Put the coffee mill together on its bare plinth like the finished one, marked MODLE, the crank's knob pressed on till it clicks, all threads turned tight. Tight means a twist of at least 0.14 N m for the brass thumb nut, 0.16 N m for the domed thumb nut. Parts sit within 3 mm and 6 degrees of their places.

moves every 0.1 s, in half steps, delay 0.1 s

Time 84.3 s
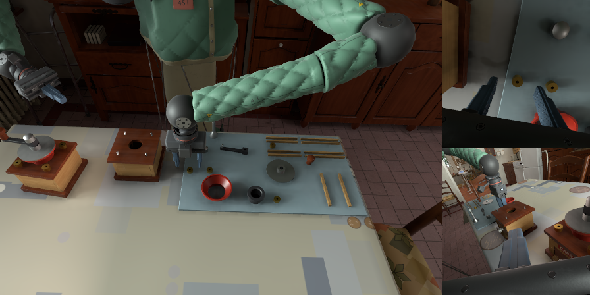C549 R384637411584522450448500414000e296564542 L480671378500600500600500498058e598574398

L504516500500500500478
L506534498
L504538500
L502528502
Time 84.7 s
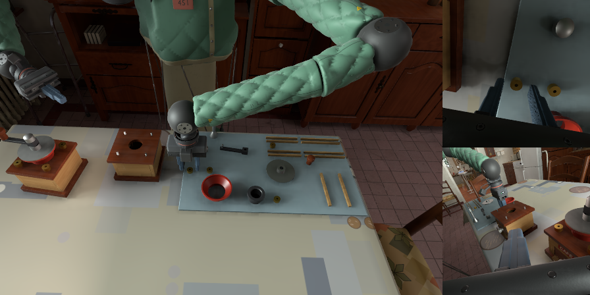C549 R384637411584522450448500414000e296564542 L481676377500600500600500498036e597576398

L500514502
L500502502
hold
hold
L502496502500500500472
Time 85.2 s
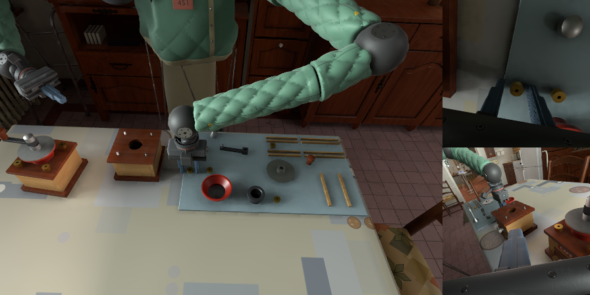C549 R384637411584522450448500414000e296564542 L481679377500600500600500498036e597579398

hold
hold
hold
hold
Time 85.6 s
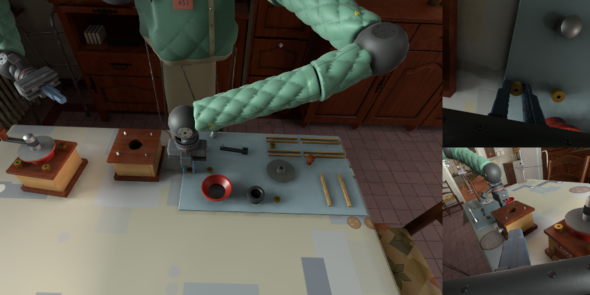C549 R384637411584522450448500414000e296564542 L481679377500600500600500498019e597579398

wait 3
L500478502e492486496
L498458502e498476498
L494438504500496500500e498468498
L490426507500492500500e494460498
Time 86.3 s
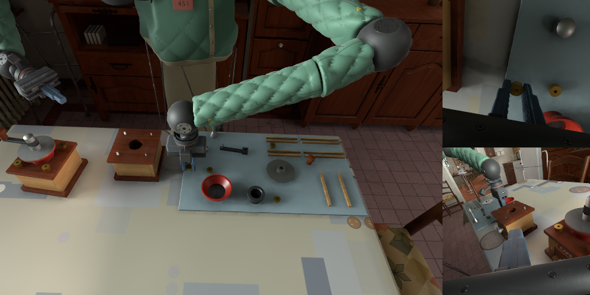C549 R384636411584522450448500414000e296564542 L480673377500600500600500499019e597576398

L481432513500490500500e486466493
L473432511500486500500
L467444514500480500500
L461452518500476500500
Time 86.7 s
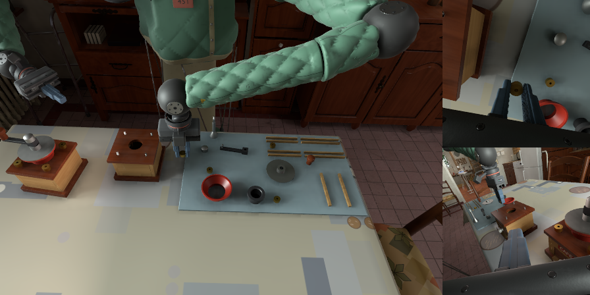C549 R384637411584522450448500414000e295563542 L475659379500600500600500508019e595568397

L455458520500474500500
L453468521500472500500
L447474523500468502500e449490481
L441478525500464502500
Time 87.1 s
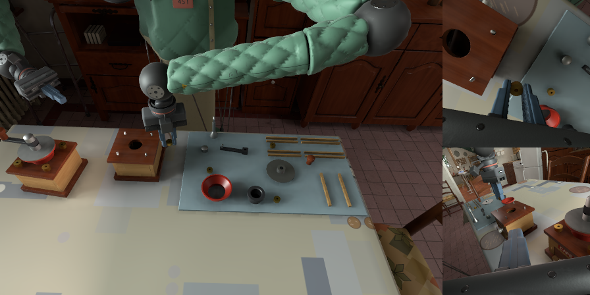C549 R384637411584522450448500414000e295563541 L465651383500600500596500529019e588565394

L430484530500460500500
L420488534500456500500
L412492535500450500500
L408492535498446502500
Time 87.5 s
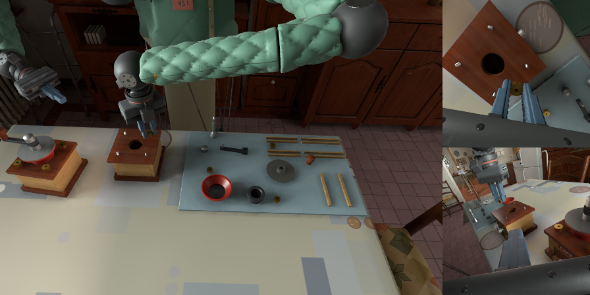C549 R384637411584522450448500414000e296564542 L449648390500600500582500558019e574564390

L418492534498452502500e413502483
L436492529500462500500
L455492520500472500500
L471494514500482502500
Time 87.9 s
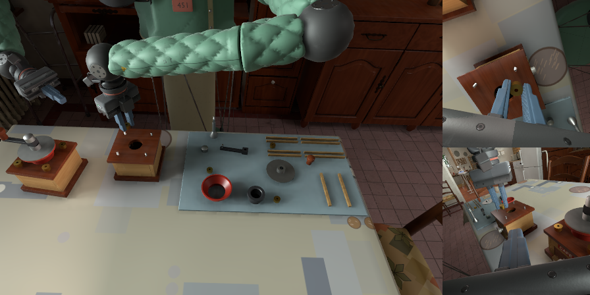C549 R383637411584522450448500414000e296564542 L432647396501600500558500581019e556564386

L487498509500492502500
hold
hold
L502508500
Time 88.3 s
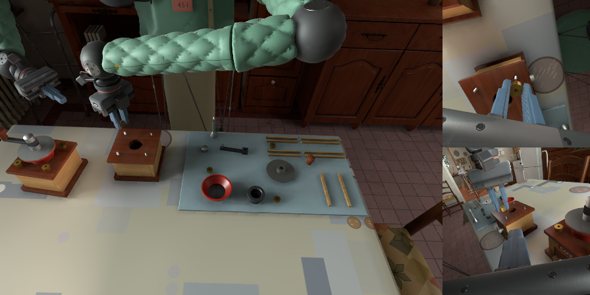C549 R384637411584522450448500414000e296564542 L429647397500600500554500584019e552564385

L502518500
L502524500
L502524500
L502522502
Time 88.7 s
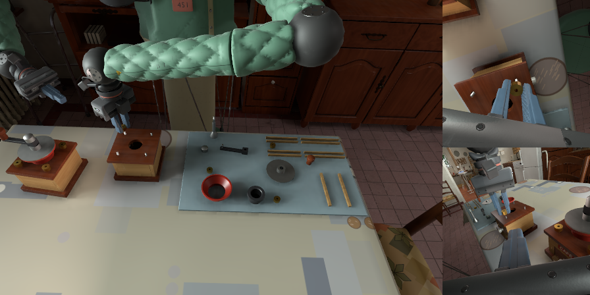C549 R384637411584522450448500414000e296564542 L429652397500600500554500584019e552567385

L502518504
L502510502
hold
hold
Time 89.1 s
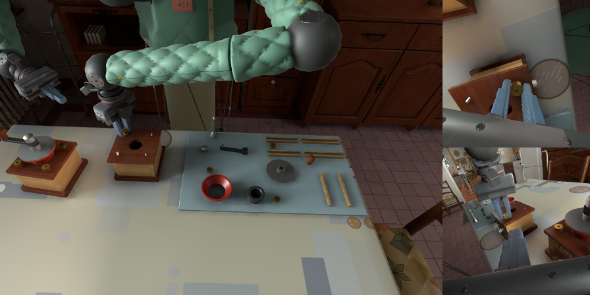C549 R384637411584522450448500414000e296564542 L429655397500600500554500584019e551569385

L500498502500544500500
L500498502500588500500e488496499
L502498502500606500500
L502498502500608500500e488496499
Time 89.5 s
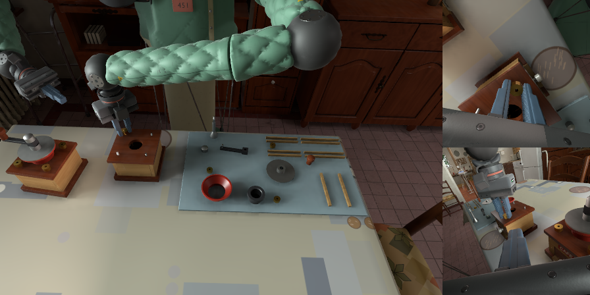C549 R384637411584522450448500414000e296564542 L429655397500600500583500555019e551569385

L502498502498608500500
L502498502498606500500
L502498502500608500500e490500499
L502498502500608500500
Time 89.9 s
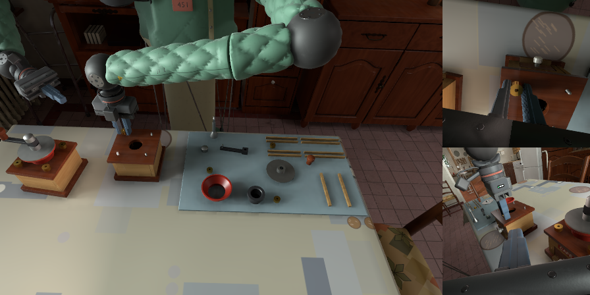C549 R384637411584522450448500414000e296564542 L429655397500600500597500478019e551568385

L502498502500608500500
L502498502500604500500e488500499
L502498502498606500500
L502498502498608500500
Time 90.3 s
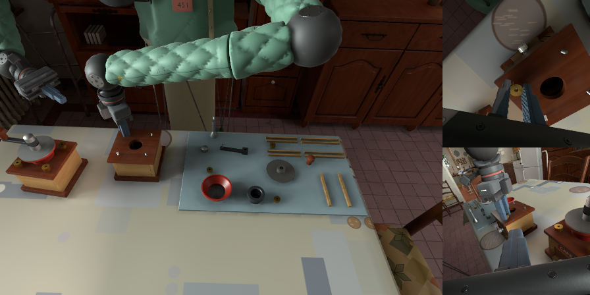C549 R384637411584522450448500414000e296564542 L429655397500600500551500414019e551567385

L502498502500608500500e488502499
L502498502500606498500
L502498502498610500500
L502498502498606500500e490496499
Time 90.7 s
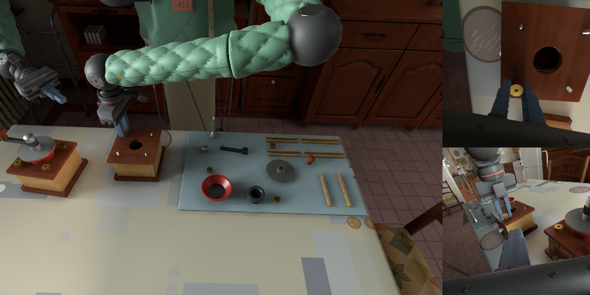C549 R384637411584522450448500414000e296564542 L429655397500600500473500404019e551566385

L502498502498608500500
L502498502500608500500
L502498502498606500500e488502499
L502498502498608500500
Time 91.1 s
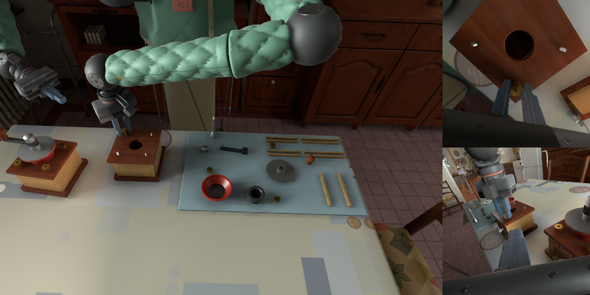C549 R384637411584522450448500414000e296564542 L429655397500600500411500454019e550566385

L502498500500606500500e490498499
L502498500500608500500
L502498502498608500500
L502498502500604500500e490500499
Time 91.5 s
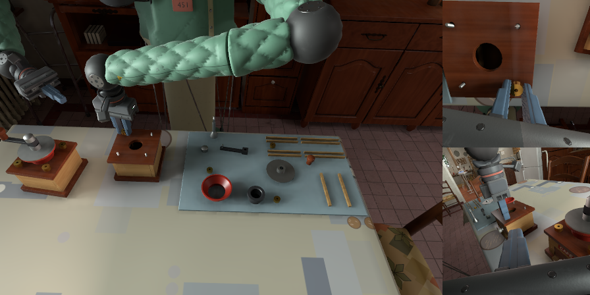C549 R384637411584522450448500414000e296564542 L429655397500600500405500532019e550565385

L500498502500606500500
L500498502500608500500
L502498502500608500500e490502499
L502498502500602500500
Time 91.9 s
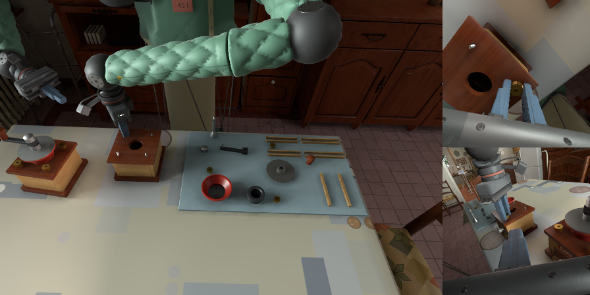C549 R384637411584522450448500414000e296564542 L429655397500600500457500590019e550565385

L502498502500562500500
hold
hold
L500498502500500500500
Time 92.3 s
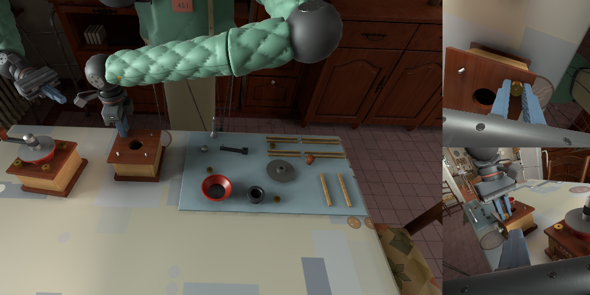C549 R384637411584522450448500414000e296564542 L429655397500600500494500600019e550564385

hold
L502498502500492500510
L502498502500454500509
L502498502500414500500e490502499
L502498502500396500500
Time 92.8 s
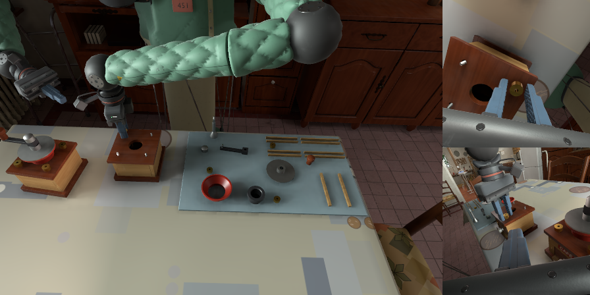C549 R384637411584522450448500414000e296564542 L429655396500600500471500596028e550565385

L502496504500390500500
L502498504500390500500
L500498502498390500500e494502498
L500498502498392500500
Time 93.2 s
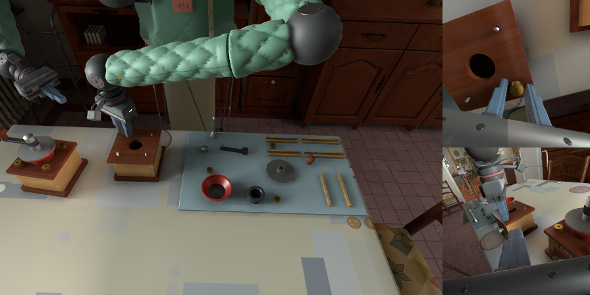C549 R384637411584522450448500414000e296564542 L430656397500600500410500544028e550566385

L500496502500390500500e490500499
L502498502500388500500
L502496502500390500500
L502496502500392500500e498508498
